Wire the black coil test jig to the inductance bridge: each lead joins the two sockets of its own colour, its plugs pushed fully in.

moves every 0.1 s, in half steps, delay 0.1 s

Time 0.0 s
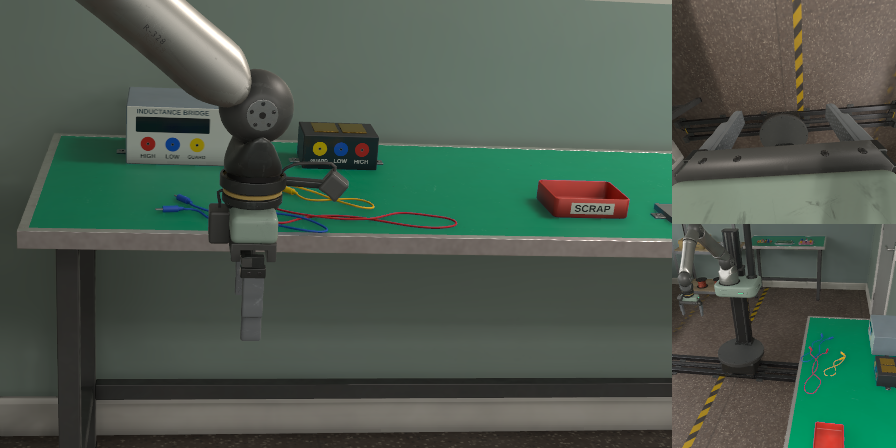C519 R484624533500600500512500401110e410515519

hold
B500502500
B500506500
B500512500
B500519500
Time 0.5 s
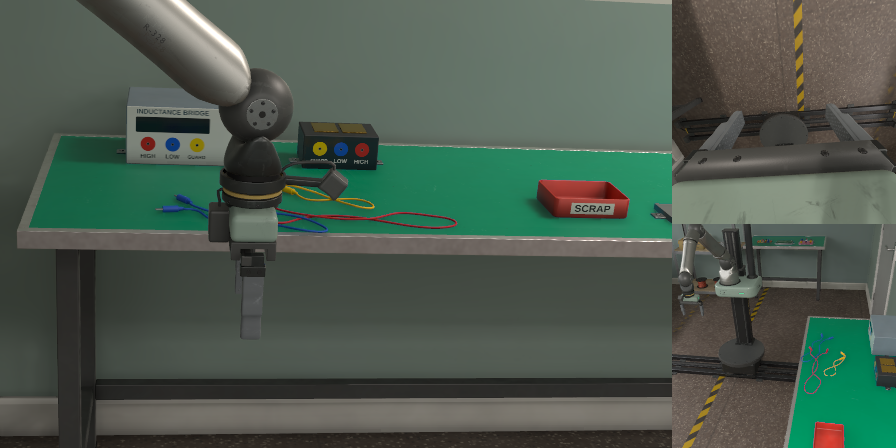C519 R483624536500600500512500401110e410515521

B500525500
B500530500
B500535500
B500541500
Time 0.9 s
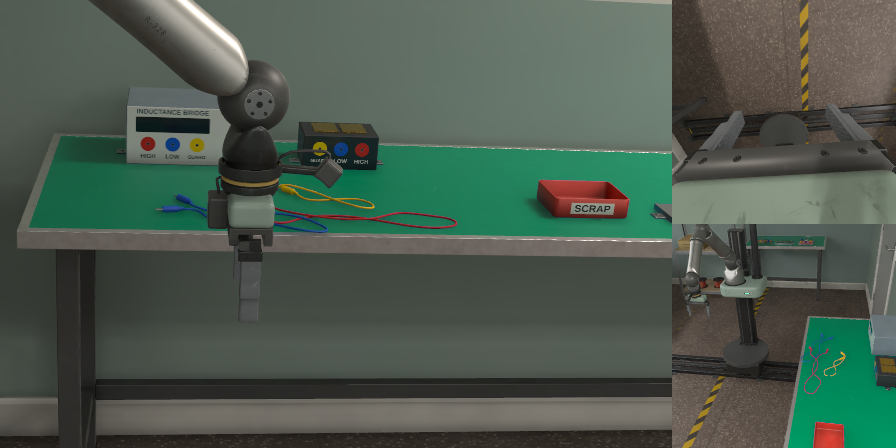C519 R482624549500600500512500401110e408515534

B500546500
B499550500
B499554500
B500558499
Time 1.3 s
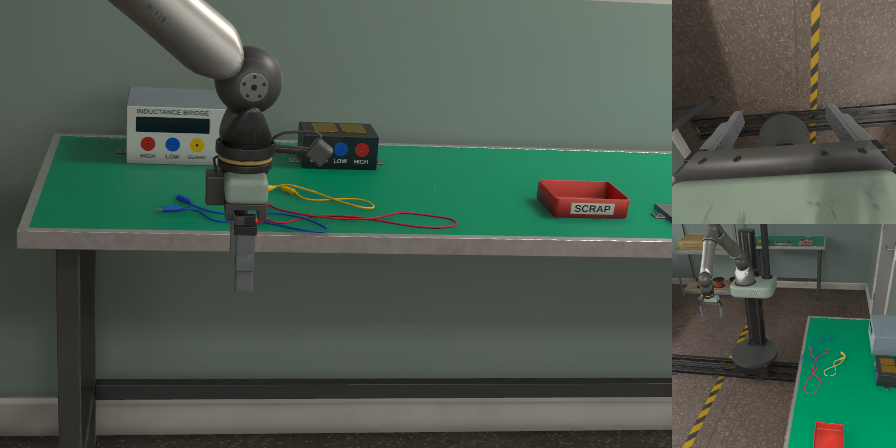C519 R479624571500600500512500401110e405515556

B500561499
B500564500
B500567500
B499569500
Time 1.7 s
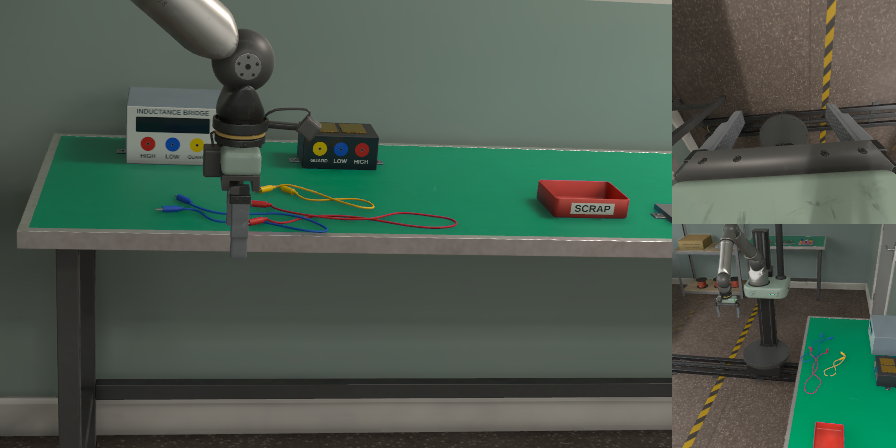C519 R475624599500600500512500401110e402515584

B499570500
B500571500
B500571500
B500571500
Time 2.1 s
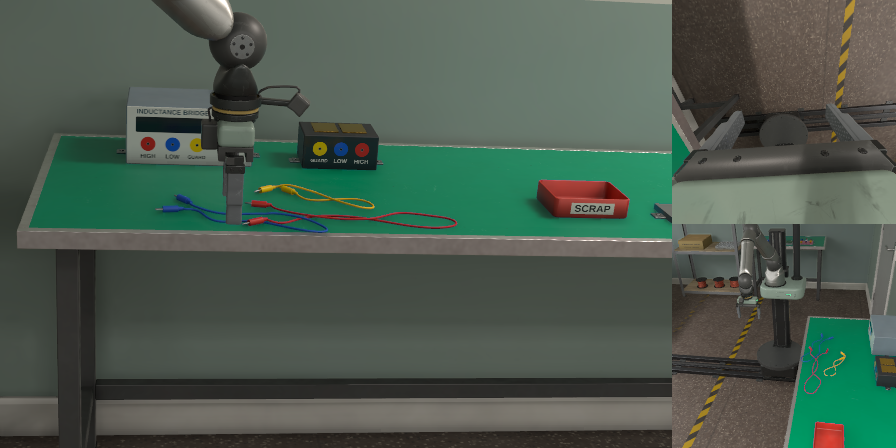C519 R471624631500600500512500401110e398515616

B500571500
B499569499
B499568499
B500566500
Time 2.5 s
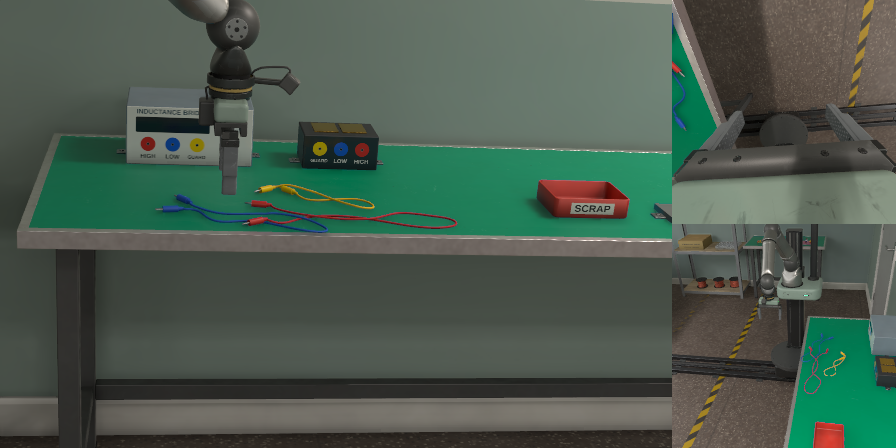C519 R467624661500600500512500401110e393515647

B500563500
B499559500
B499556500
B500552500
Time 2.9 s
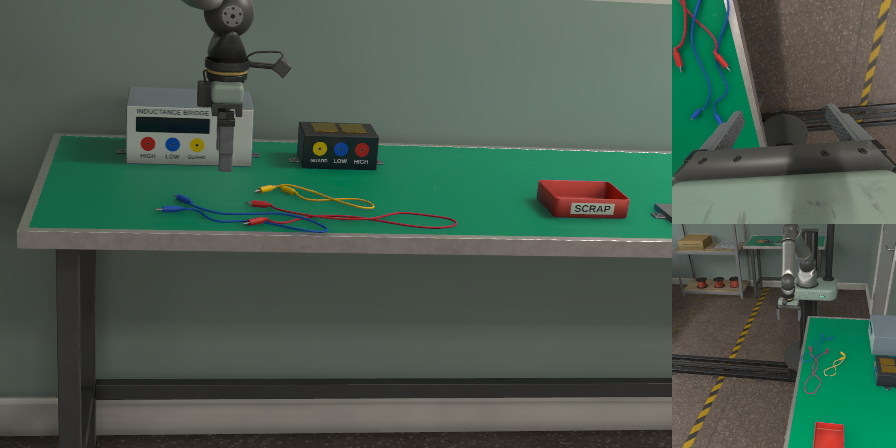C519 R464624688500600500512500401110e390515673

B500548500
B500543500
B500538500
B500533500
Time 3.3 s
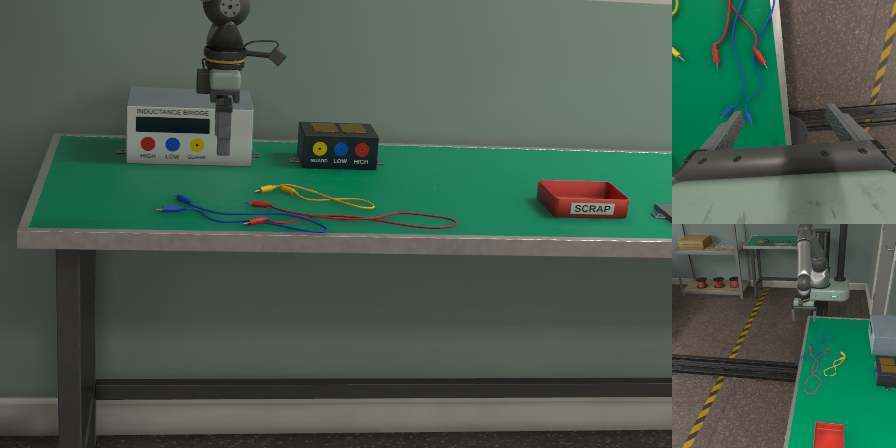C519 R461624708500600500512500401110e388515693

B499527500
B499521500
B501516500
B500510500
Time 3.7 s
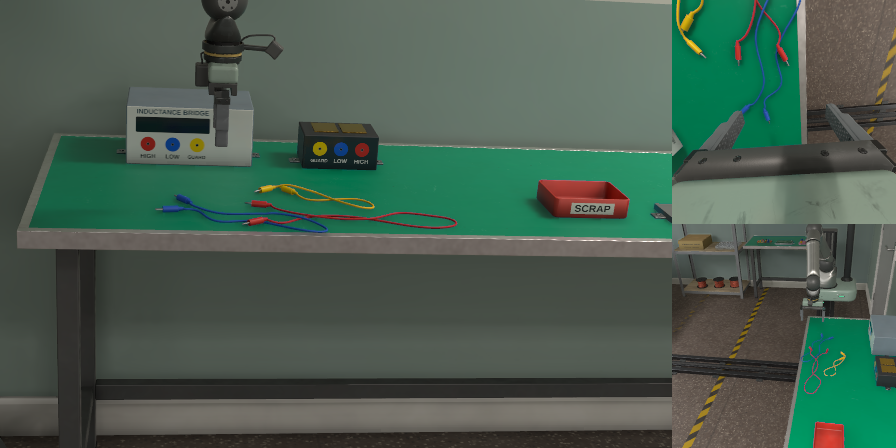C519 R460624718500600500512500401110e386515703

hold
hold
hold
hold
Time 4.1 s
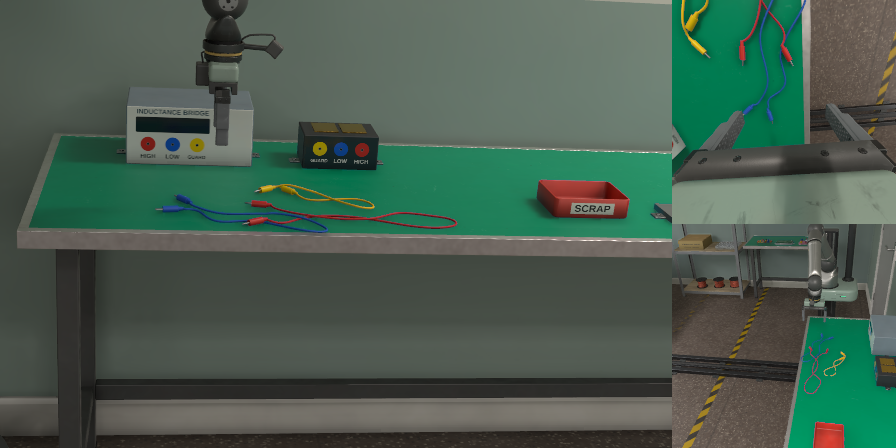C519 R460624718500600500512500401110e386515704

hold
hold
hold
R502504504500484500460
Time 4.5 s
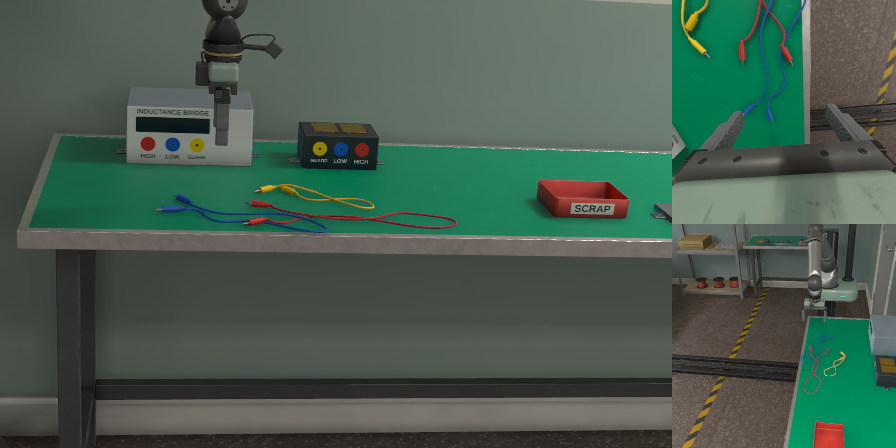C519 R460624718500600500512500401110e386515704

R508510510501464503460
R511518516501444505460
R516522519501426505460
R517526522504414505474
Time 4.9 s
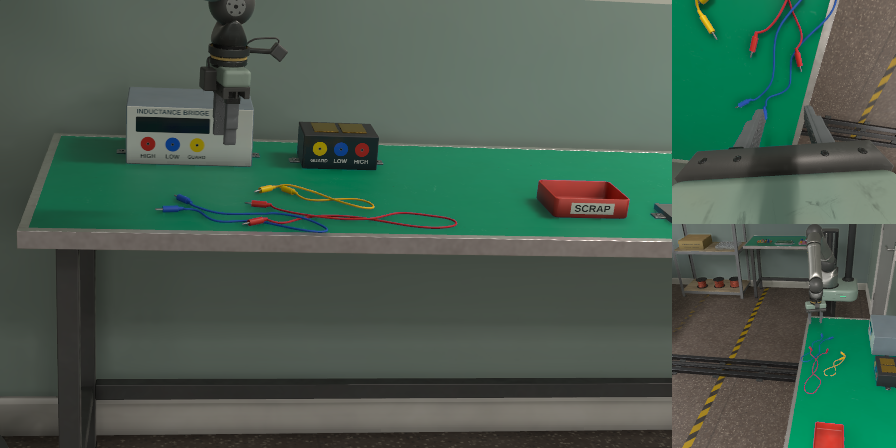C519 R462627722497600500551502414030e391520702

R518528525506408506500
R519528526506406506500
R519526526507406504500
R519526526509406505500
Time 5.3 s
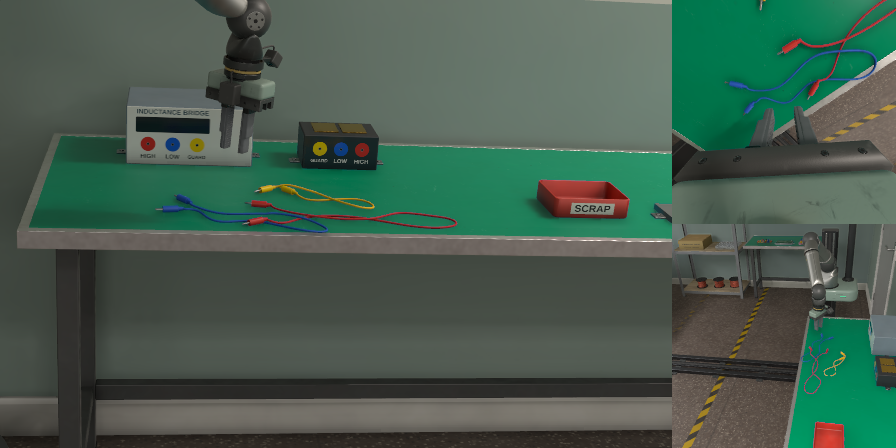C519 R466633727492600501595508469026e398530698

R519528526509406505500
R519530526511408505500e533558488
R519528526513408506500e531560488
R519530526513408506500e530560497
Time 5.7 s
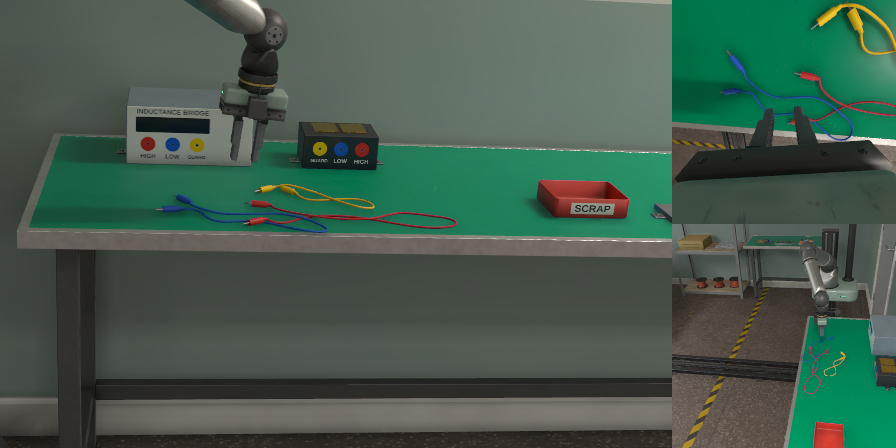C519 R471640733487599501591512540026e406542696

R518532528514408504500e528560503
R519534526516408505500e526562507
R518536525516410505500e526564511
R516542524515420502500
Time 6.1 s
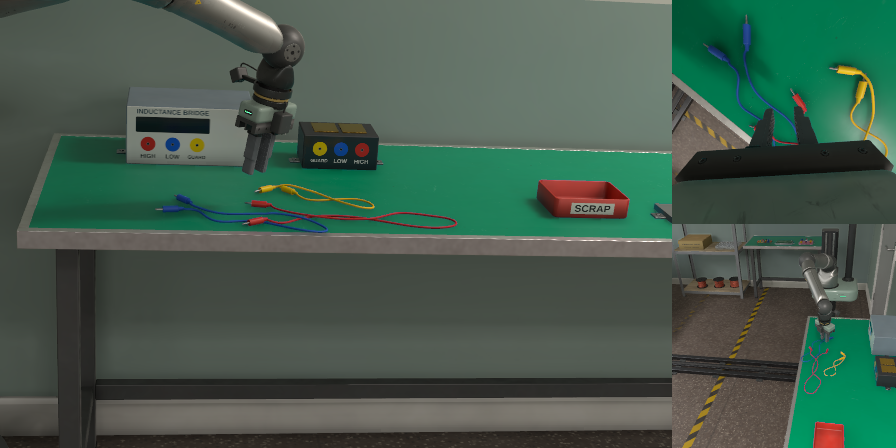C519 R475647739481598501542507590026e412556698

R512542519513434501500
R509536512508458502500
R506530506504478500500
R502516501503490499500
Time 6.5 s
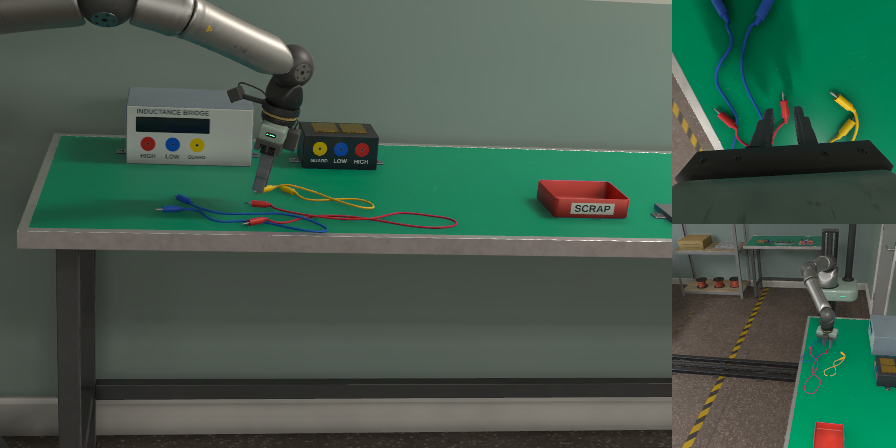C519 R477655742480598501508500600026e415566700

hold
hold
R500518500
R500534500
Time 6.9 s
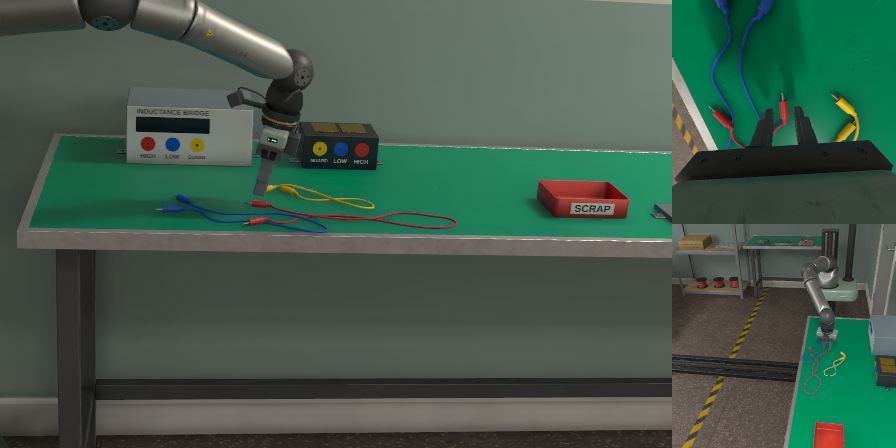C519 R477657742480598501507500600026e415567700

R500534500
R500520500
R500510500
hold
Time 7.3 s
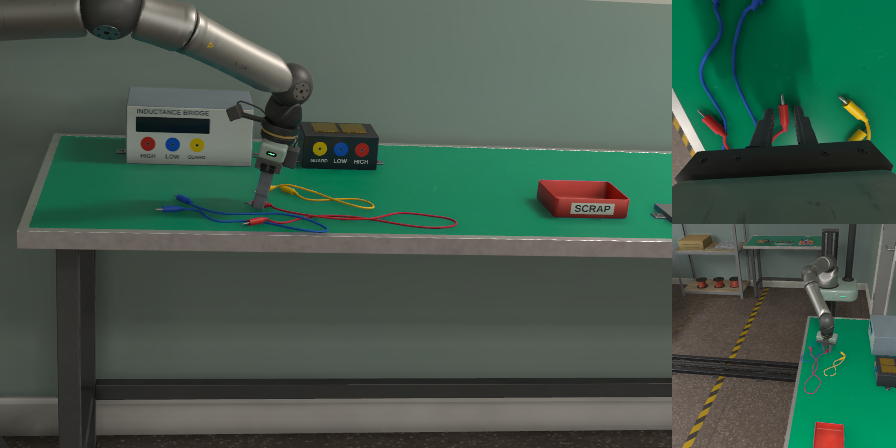C519 R477663742480598501507500600026e416570701

hold
R500500500500500500474
hold
hold
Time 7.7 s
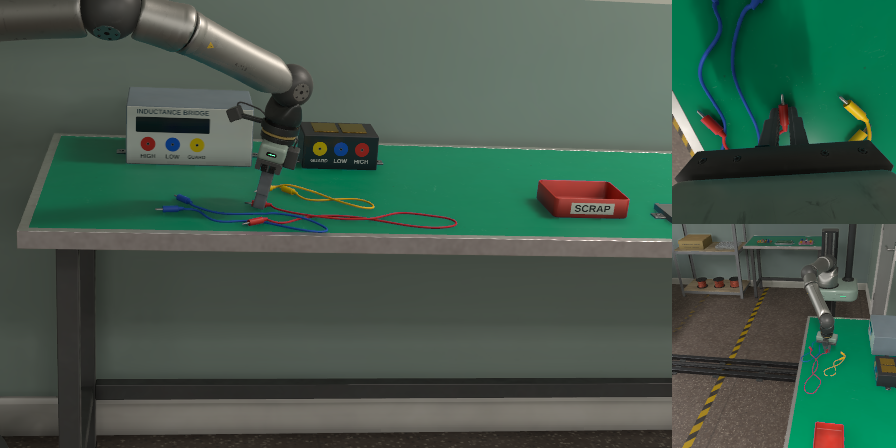C519 R477663742480598501507500600011e416570701

hold
R500496500
R500478500
R503458502500502500500
R516446517501512491500
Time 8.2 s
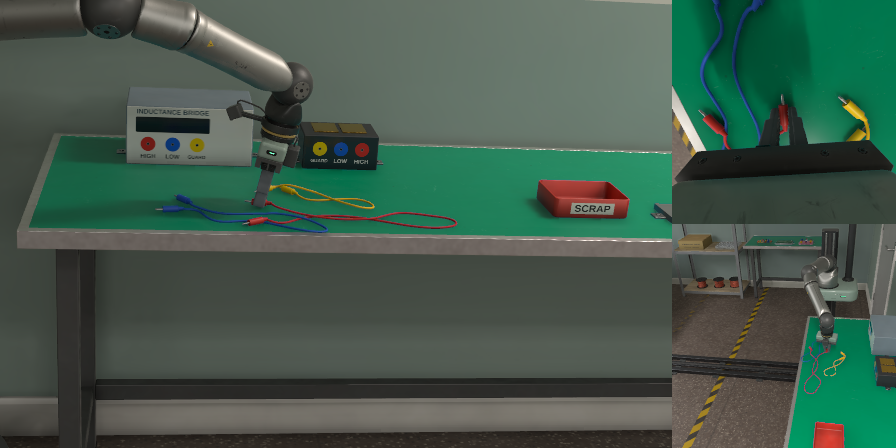C519 R477659742480598501507500600011e415567701

R532442536502526482500
R552456557506542471500
R569476575510554461500
R577488582515560460500e497484531
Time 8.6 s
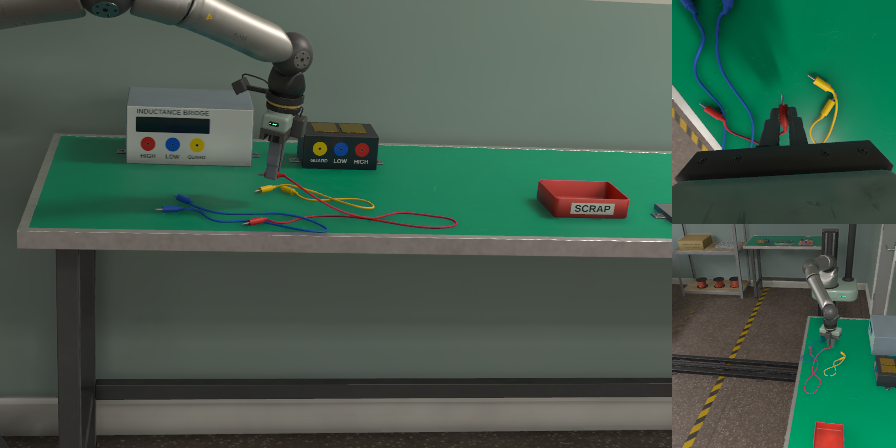C519 R486649752498600507531494595011e414559705

R577494585521562459500
R578498583527562460500
R577496585530560462500
R580496584536558464500
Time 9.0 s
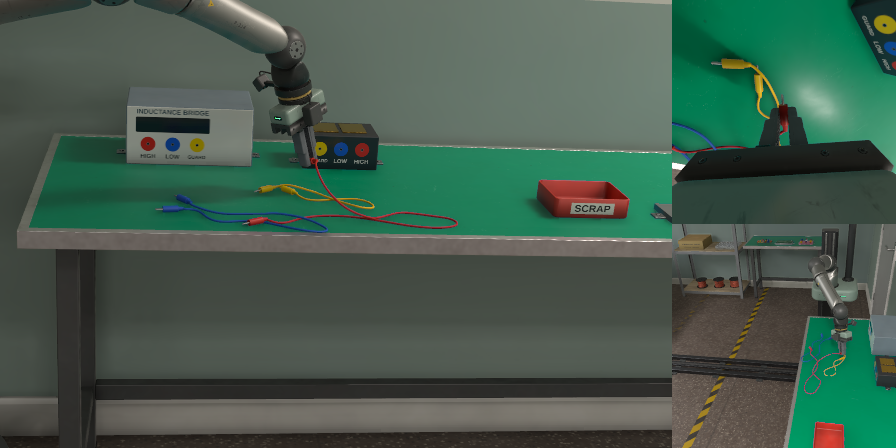C519 R503647770533593517565465568011e414558717

R580496584539552463500
R577500582541544464500
R571506583542534465500
R559514576536522472500
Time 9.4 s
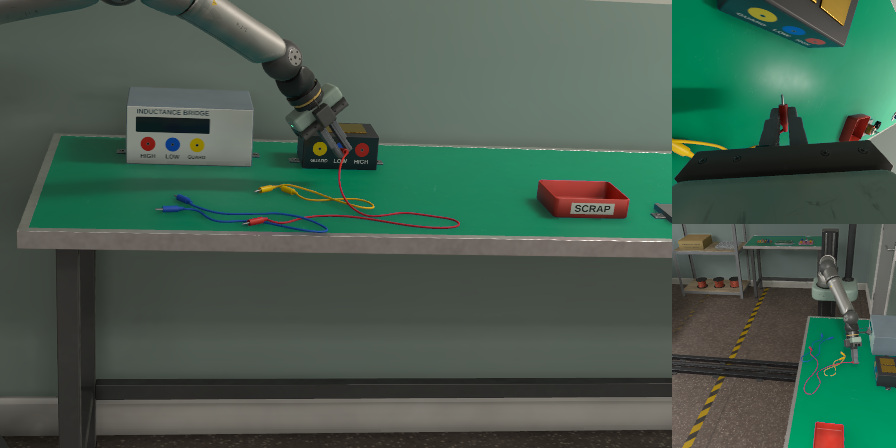C519 R520647789563574524569433526011e413564736

R542522565524512480500
R524526545515506488500
R510524530506502494500
R504514512
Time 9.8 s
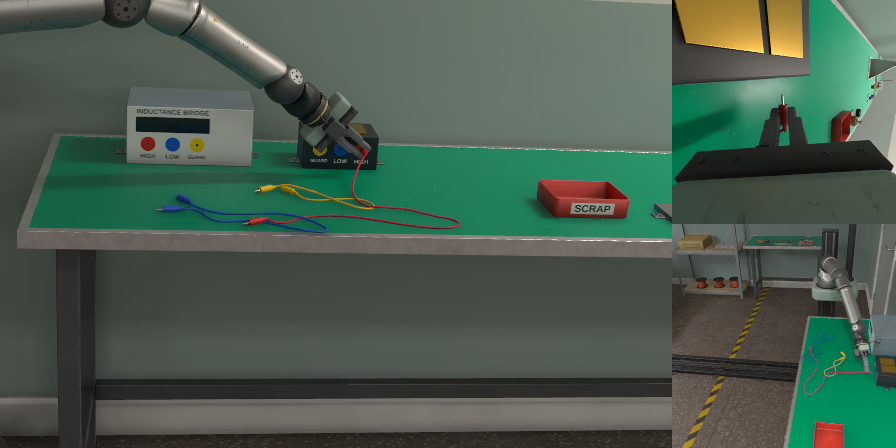C519 R527651801573561530562422508011e412576748

R501506503
hold
hold
R500502500
R498502503
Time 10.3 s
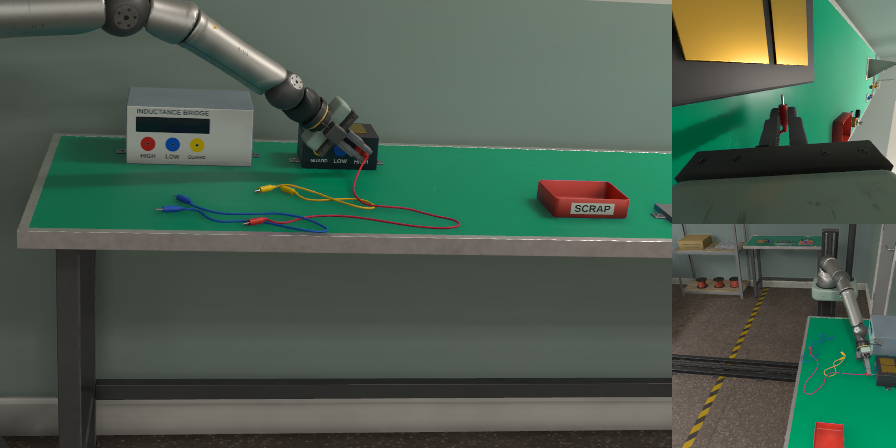C519 R528653802574561530561421508011e412577748

R498502508501500498500
R498500511
R500500512
R498500511
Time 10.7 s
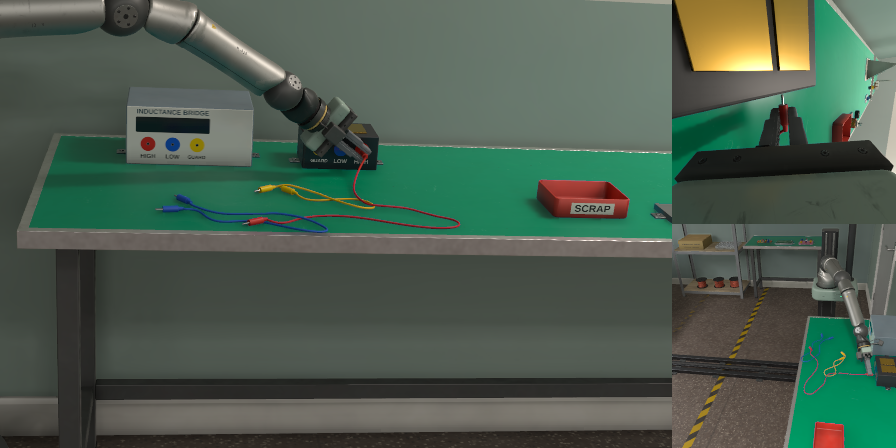C519 R527653804574560530561421508011e411578750

R498500511
R498500511
R497502512502498501500
R497500517
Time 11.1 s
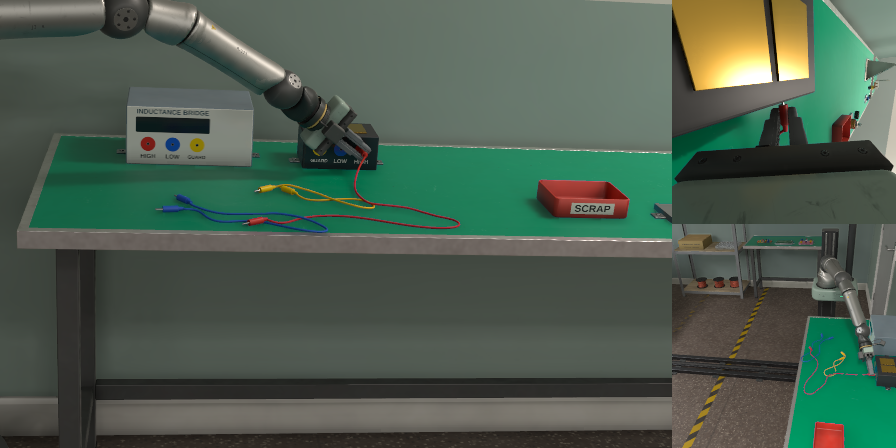C519 R527653806574560530561421508011e411579750

R497500520
R495500523
R497502524
R496500526503496499500
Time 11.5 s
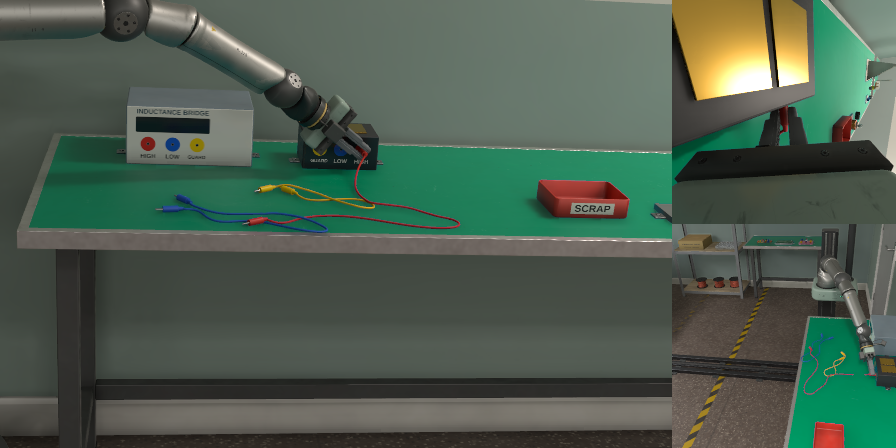C519 R527653807574560530561421508011e411580751

R496502530
R495502535
R495502535
hold
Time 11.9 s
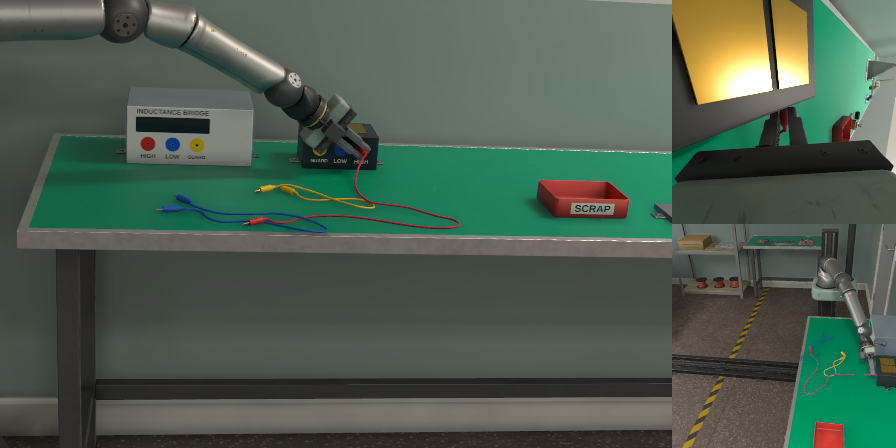C519 R527653807574561529561421508011e411581751

hold
hold
R493502538507492500500
R494502541509490501500
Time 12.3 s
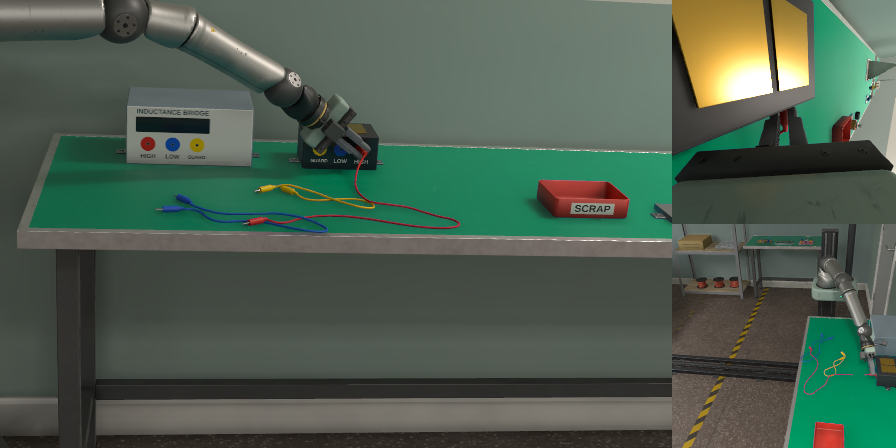C519 R527653808574561530561421508011e411581751

R494502541509490501500
hold
hold
hold
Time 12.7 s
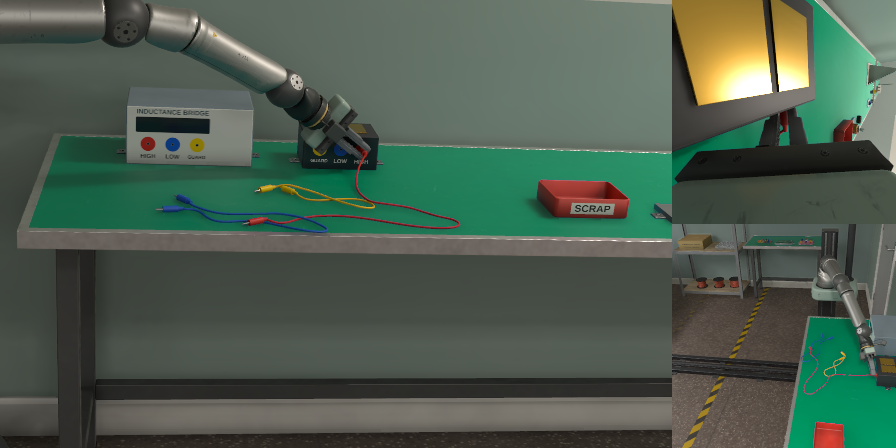C519 R527653808573561532562422508011e412582749

R496502518504496498500
R499502502501500498500
R498502499
R497502501
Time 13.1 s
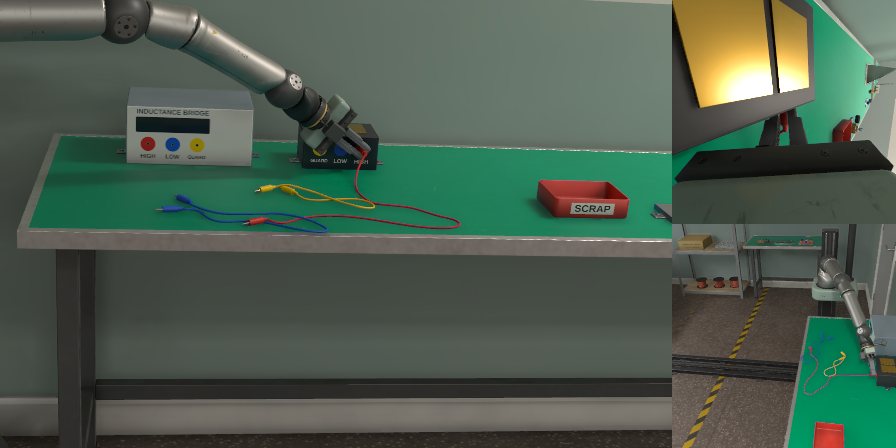C519 R527653808573560532561421508011e412580750

hold
hold
R497502501500498500515
hold
hold
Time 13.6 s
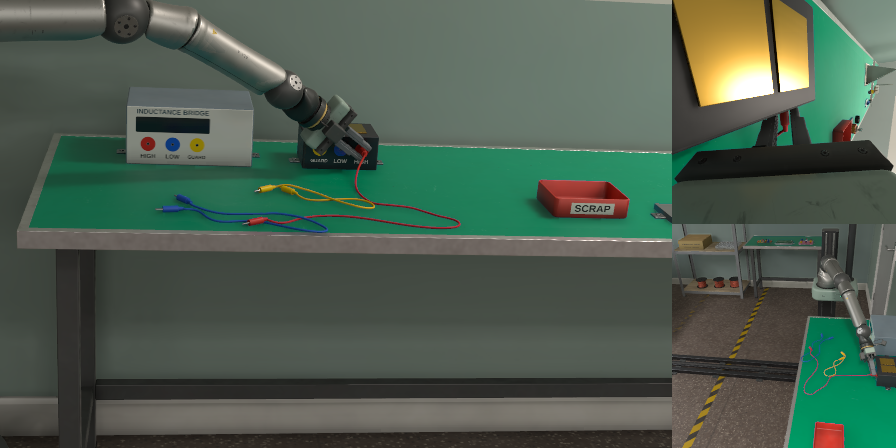C519 R527653808573560533561421508026e412580749

R500498500500500500500
R492492498
R476482490
R456472473498498503500
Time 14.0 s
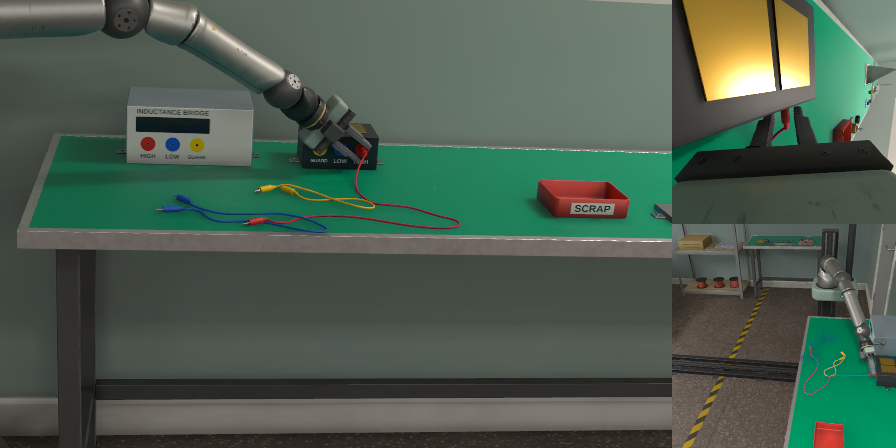C519 R525651807573560533561421508026e410574752

R433474452493498512500
R417484433487496520500
R407494427483492527500
R403500424481488531500
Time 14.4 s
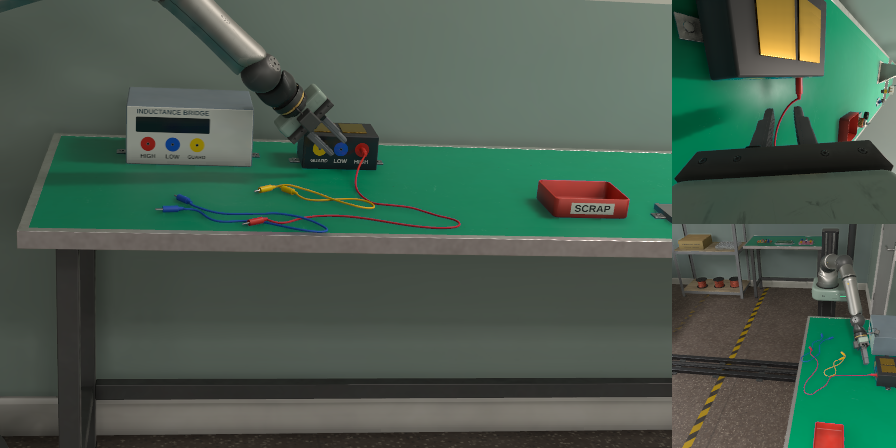C519 R508648793563572530571431516026e407550744

R401500428480484530500
R399500427481480531500
R399500427483478532500
R403500424483476532500e495490378
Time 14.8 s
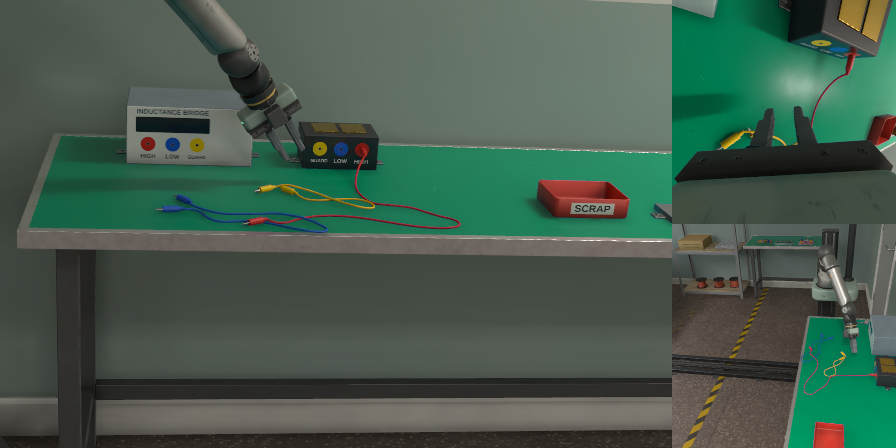C519 R486648777542587525580451535026e407540717

R402500426485474533500e491496389
R404500423486474534500e487498403
R403500424489474533500
R403502424491472534500
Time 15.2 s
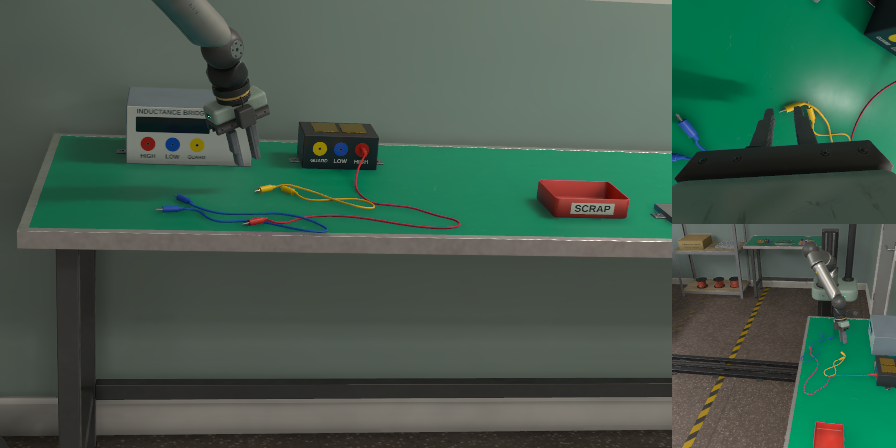C519 R464648760515597520581476554026e403538696

R403504424491472534500
R412512432493476531500
R428524445496480526500
R451532461498486518500
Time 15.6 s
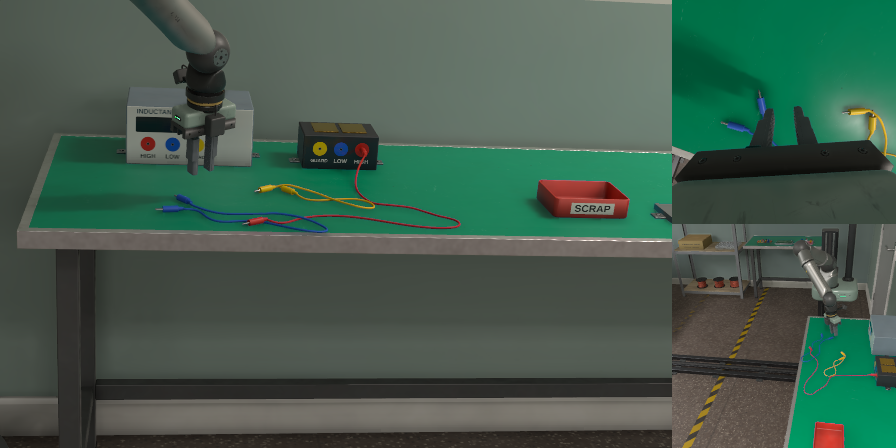C519 R445651745491598515573496568026e400540684

R475532480499494509500
R490524494500498504500
hold
hold
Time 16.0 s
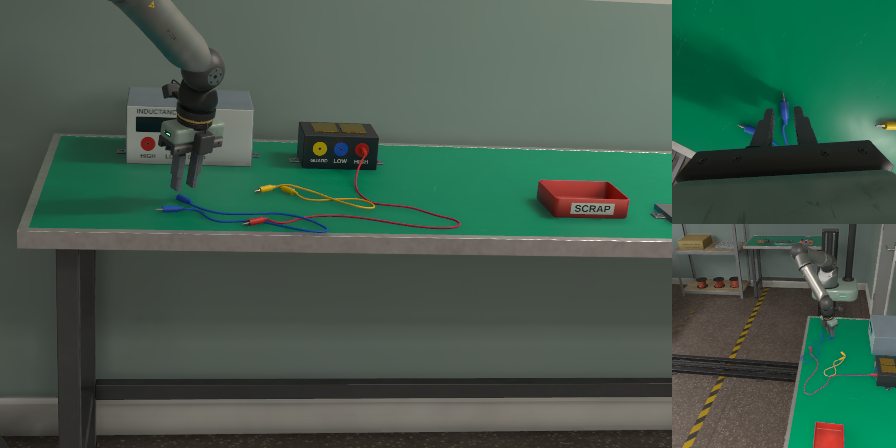C519 R442656742486598515571500571026e401543682

R502500501
hold
R500510500
R500526500
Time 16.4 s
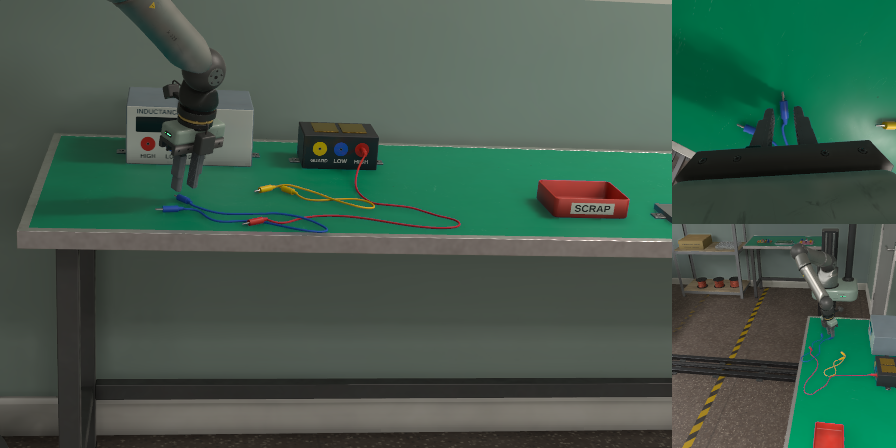C519 R442657742486598515571500571026e402543682

R502532501
R502526501
R501514498
R501506498
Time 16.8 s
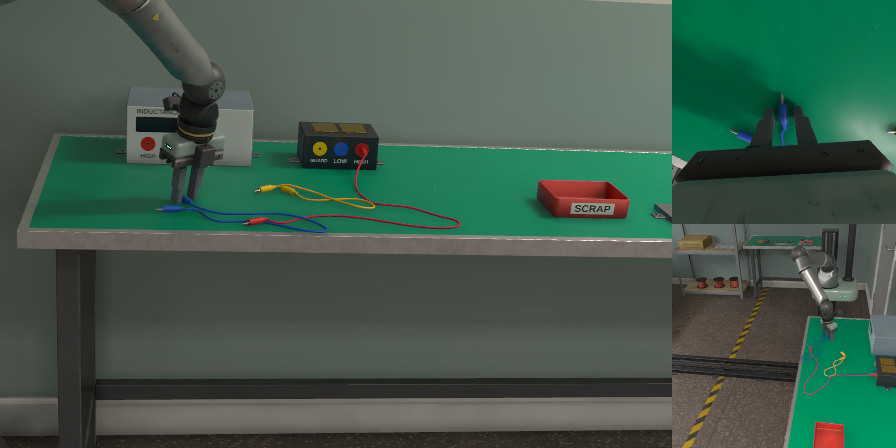C519 R442663742486598515571500571026e404547683

hold
hold
R500500500500500500474
hold
hold
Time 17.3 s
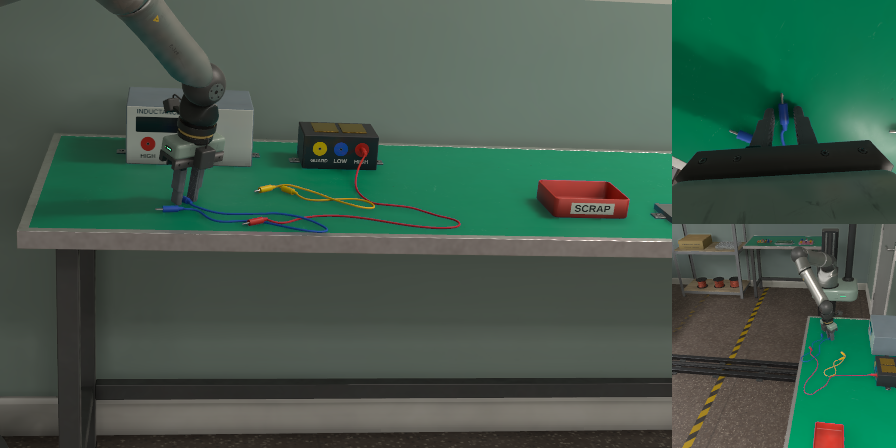C519 R442663742486598515571500571011e404547683

hold
R500490500
R500470500
R509452508501502498500e486478496
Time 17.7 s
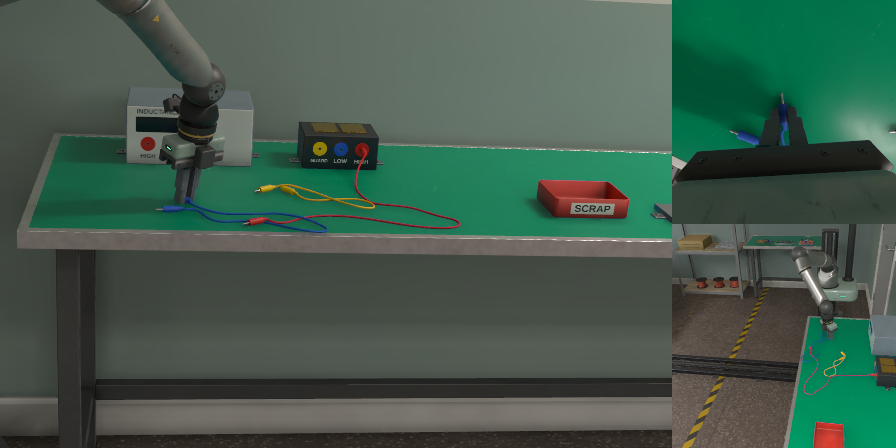C519 R442661742486598515571500571011e403545682

R527442521500506496500e489474507
R553448537500512488500e499478525
R577466554502520482500
R591482565504524479500
